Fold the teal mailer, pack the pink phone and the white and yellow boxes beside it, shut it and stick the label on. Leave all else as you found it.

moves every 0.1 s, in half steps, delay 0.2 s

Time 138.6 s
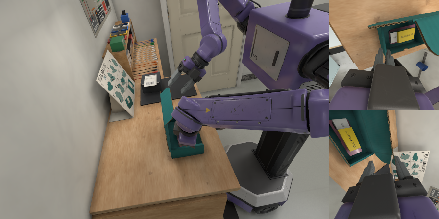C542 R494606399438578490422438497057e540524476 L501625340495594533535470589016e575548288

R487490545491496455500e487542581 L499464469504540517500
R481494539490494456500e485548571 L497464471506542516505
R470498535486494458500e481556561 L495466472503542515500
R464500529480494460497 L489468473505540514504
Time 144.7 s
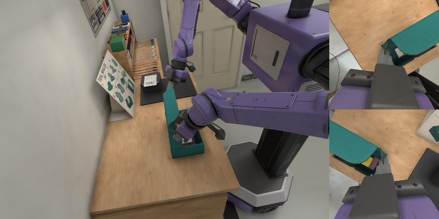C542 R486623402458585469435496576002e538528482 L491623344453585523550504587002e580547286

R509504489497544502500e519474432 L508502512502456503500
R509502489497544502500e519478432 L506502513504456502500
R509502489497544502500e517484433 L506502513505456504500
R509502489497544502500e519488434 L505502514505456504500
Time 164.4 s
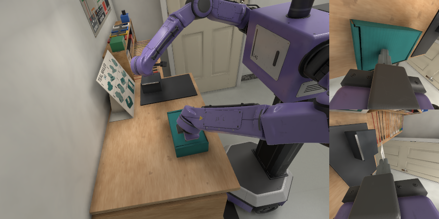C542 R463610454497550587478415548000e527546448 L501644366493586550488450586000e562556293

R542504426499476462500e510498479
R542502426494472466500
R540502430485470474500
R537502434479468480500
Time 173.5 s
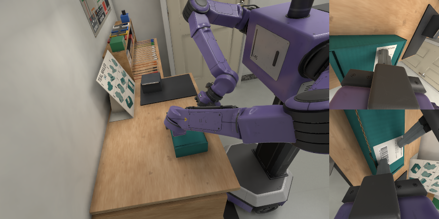C542 R509642386437577491424436490000e525547456 L491642374492581557489442581000e557559297

R533444584503500476500e513466612 L561454404468500495500
R530450588503500476528e519474618 L562464398467500494540
R530454588505500475500e526480617 L561468394467500494522
R530458584505500475529e532488609 L563470393465500495524
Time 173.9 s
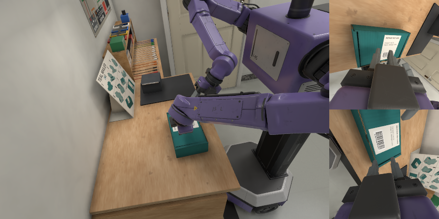C542 R514629400448585492416447489065e527540475 L501630358494591542488458590048e568549292

R522470558e524494575 L563468393465500495500
R513486530 L561470401467500494522
L542480430477500494500
R500502500502502499500 L521492464
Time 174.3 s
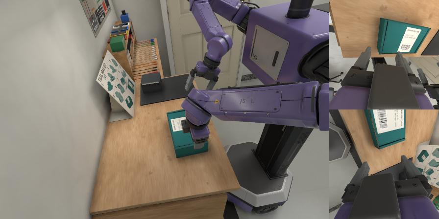C542 R518623411457590493411457488094e532539490 L510625341496597525487475596087e582544286

L504498488
hold
hold
hold
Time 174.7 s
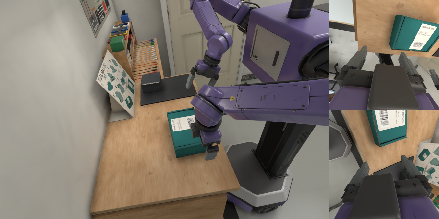C542 R518623411458591494410458488094e532539490 L514623335498598518486482597094e585543286

hold
hold
L500502500
hold
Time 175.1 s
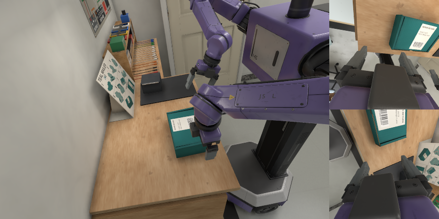C542 R519623411458591494410458488094e532539490 L514623335498598518487482598094e585543286

hold
R501498502
R503498501
hold
hold
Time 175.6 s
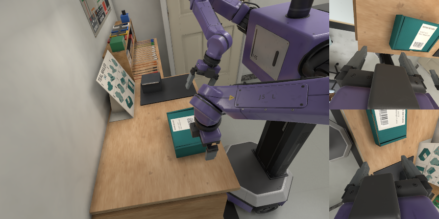C542 R519623411458591494410458488094e532539490 L514623335498598517487482598094e584543286

R501500502
hold
hold
hold
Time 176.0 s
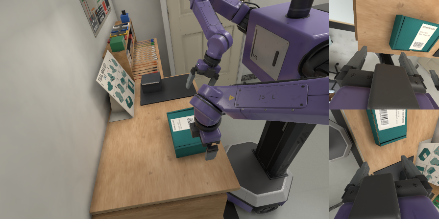C542 R519623411458591494410458488094e532539490 L514623335498598518487482598094e584543286

hold
hold
hold
hold
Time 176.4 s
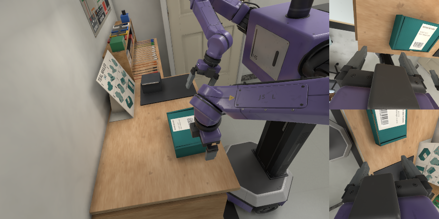C542 R519623411458591494410458488094e532539490 L514623335498598518487482598094e584543286

done
